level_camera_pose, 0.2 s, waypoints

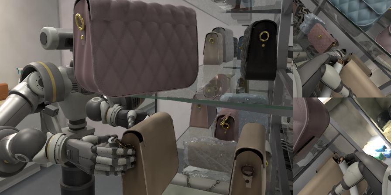R -54 212 548, 90 3 44, 44 4 -90, 81, tips 13 -11 103, 18 89 104, 4 91 105, -10 89 102, -24 88 86. L 6 209 678, 37 10 -92, -92 -10 -38, 81, tips 13 10 103, 18 -90 103, 3 -91 105, -10 -90 102, -24 -88 86. Camera 339, 0 19 98, 100 0 0
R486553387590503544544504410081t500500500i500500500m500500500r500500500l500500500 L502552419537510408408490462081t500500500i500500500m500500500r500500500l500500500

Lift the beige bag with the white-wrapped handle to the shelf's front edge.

R487554389589504546545504411072i501488503m500490502r500498500 L500554419535510407407490464074i500511503m501511502r500502500
